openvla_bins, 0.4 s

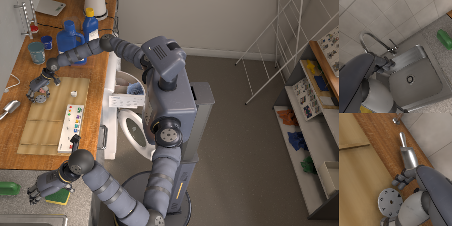R -716 -84 1802, -14 65 75, -84 33 -43, 65, tips 15 7 125, 24 87 126, 6 87 125, -10 40 66, -22 39 59. L -384 259 1074, -13 64 76, 98 -5 21, 96, tips 15 12 123, 21 -106 124, 4 -106 125, -13 -107 122, -28 -104 102. Base. Camera 1431, 13 -64 -76

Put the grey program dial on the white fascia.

128 129 130 128 128 128 172 128 129 128 128 128 128 128 126 128 128 128 128 128 128 128 128 128 128 128 128 128 255 128 128 128 128 128 128 128 128 128 128 128 128 128 128 128 128 128 128
